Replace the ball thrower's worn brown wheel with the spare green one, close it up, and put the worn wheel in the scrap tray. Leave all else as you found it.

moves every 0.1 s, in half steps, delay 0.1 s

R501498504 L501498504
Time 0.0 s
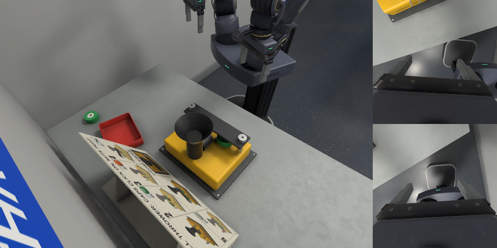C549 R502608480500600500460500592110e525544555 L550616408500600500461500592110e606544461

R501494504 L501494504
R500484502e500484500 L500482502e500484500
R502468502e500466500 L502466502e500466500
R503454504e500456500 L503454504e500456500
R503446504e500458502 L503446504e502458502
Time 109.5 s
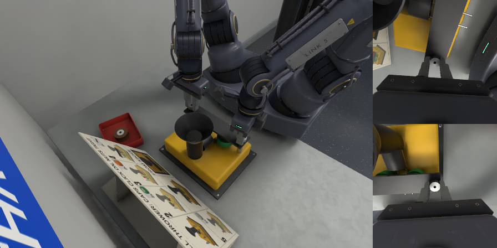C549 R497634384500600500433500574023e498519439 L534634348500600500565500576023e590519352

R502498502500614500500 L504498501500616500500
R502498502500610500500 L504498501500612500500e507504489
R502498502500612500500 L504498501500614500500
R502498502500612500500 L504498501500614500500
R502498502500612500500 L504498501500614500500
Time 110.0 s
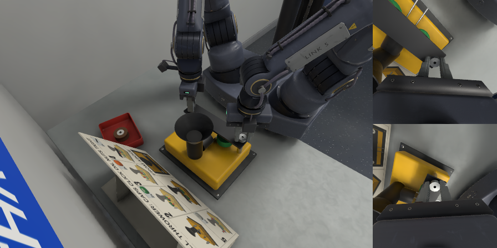C549 R497634384500600500532500595023e505517437 L534634348500600500598500480023e591521348

R502498502500606500515 L504498501500606500514
R502498502500568500513 L504498501500568500513
L504498501500526500500
hold
R502498502 L502498502
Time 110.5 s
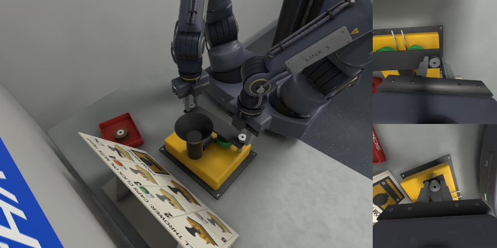C549 R497634384500600500586500551033e510517435 L535634348500600500561500421036e593522344

hold
R500500502500492500500 L500498502500492500500
R500500502500454500500 L500498502500454500500
R500498502500412500500 L500498502500412500500
R500498502500392500500 L500500502500392500500
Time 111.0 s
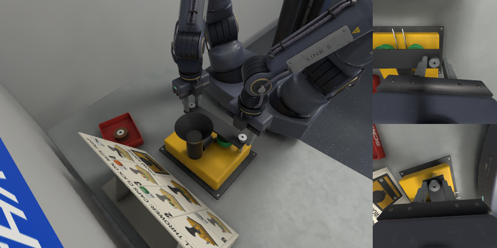C549 R497634384500600500578500562036e509517435 L535633348500600500571500430036e593522345

R500498502500386500500 L500500502498386500500
R502500502500386500500 L502498502500386500500
R502500502500386500500 L502498502500386500500
R502498502500388500500 L502500502500388500500
R500498502500388500500 L500500502500388500500
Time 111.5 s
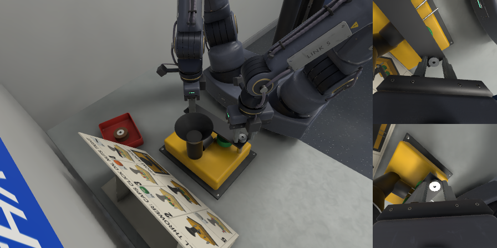C549 R497634384500600500487500599036e502518438 L535633348500600500597500525036e591520349

R500498502500388500500 L500498502500388500500
R500500502500388500500 L500498502500388500500e487492524
R502500502500386500500 L502498502500386500500
R502498502500388500500 L502500502500388500500
R500498502500390500500 L502500502500388500500
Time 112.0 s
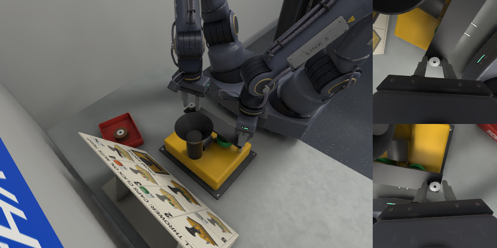C549 R497634384500600500407500537036e496520440 L535633348500600500526500597036e589518355

R500498500500388500500 L500498502500388500500
R502500500500388500500 L500498502500388500500
R502500502500388500500 L500498500500388500500
R500500502500386500500 L502500500500386500500
R500498502500388500500 L502500502500388500500
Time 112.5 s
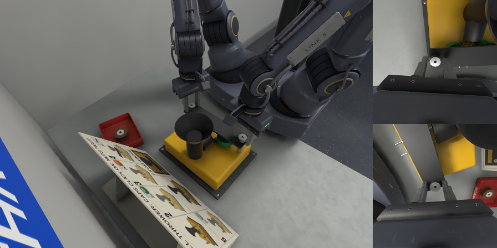C549 R497634384500600500421500439036e490522441 L535633348500600500430500571036e586517360

R502498502500388500500 L502500502500388500500
R502500502500388500500 L502498502500388500500
R502500502500386500500 L500498502500386500500e483496537
R502498500498388500500 L500498502500388500500
R500498502498386500500 L502498502500386500500
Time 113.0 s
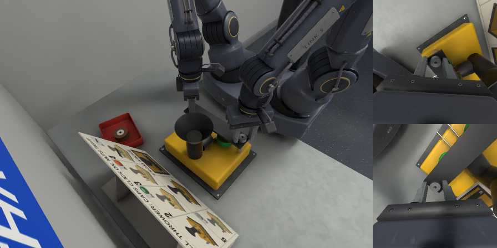C549 R497634384500600500513500401036e485525443 L535633348500600500403500475036e583516368

R500500502500386500500 L502500502500388500500
R502500502500388500500 L502500502500390500500
R502498500500392500464 L502500500500392500464
R502498502500428500500 L502498502498428500500
R502500502500464500500 L502498502498466500500
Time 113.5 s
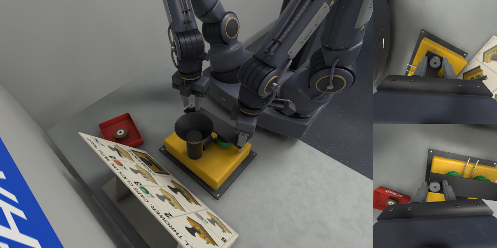C549 R497634384500600500592500460036e479528444 L535633348500600500472500404036e577516378

R502500502 L502500502500488500500
L502500500
hold
hold
hold
hold
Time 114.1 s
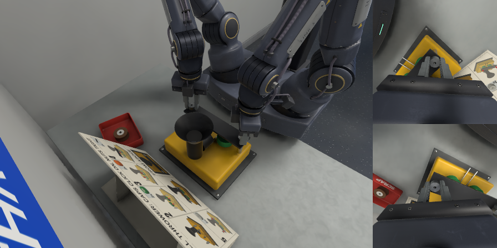C549 R497634384500600500597500475023e478529445 L535633348500600500487500401023e576516380

R502498500498546500500 L502500502500546500500
R502498500500592500500 L502500502500594500500
R502498500500610500500 L502500502500612500500
R502498500500612502500 L503500504500612500500
R500498500500616502500 L503500504500616500500
